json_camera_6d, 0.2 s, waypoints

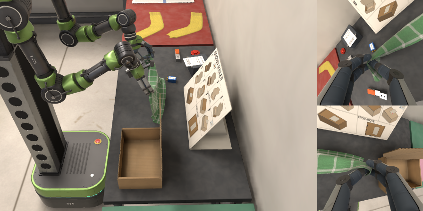R -40 -64 1410, 46 79 41, 9 41 -91, 0, tips 0 -7 145, 12 -1 146, -12 1 146. L -44 -254 1599, 64 45 63, -50 86 -11, 0, tips 0 5 145, 12 -5 147, -12 -2 147. Base. Camera 1151, -1 -70 -71
{"right": {"position": [-0.040, -0.064, 1.410], "rotation": [0.882, -0.457, -0.116, 0.095, 0.413, -0.906], "gripper": 0.000, "thumb": [0.000, -0.007, 0.145], "index": [0.012, -0.001, 0.146], "middle": [-0.012, 0.001, 0.146]}, "left": {"position": [-0.044, -0.254, 1.599], "rotation": [0.589, 0.242, -0.771, -0.498, 0.860, -0.110], "gripper": 0.000, "thumb": [0.000, 0.005, 0.145], "index": [0.012, -0.005, 0.147], "middle": [-0.012, -0.002, 0.147]}, "base": [0.000, 0.000, 0.000]}

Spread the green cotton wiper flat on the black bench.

{"right": {"position": [-0.085, -0.024, 1.450], "rotation": [0.913, -0.398, -0.089, 0.131, 0.495, -0.859], "gripper": 0.000, "thumb": [0.000, 0.019, 0.130], "index": [0.012, -0.019, 0.135], "middle": [-0.012, -0.019, 0.136]}, "left": {"position": [-0.089, -0.215, 1.639], "rotation": [0.645, 0.275, -0.713, -0.561, 0.804, -0.198], "gripper": 0.000, "thumb": [0.000, -0.020, 0.130], "index": [0.012, 0.015, 0.136], "middle": [-0.012, 0.018, 0.135]}, "base": [0.000, 0.000, 0.000]}
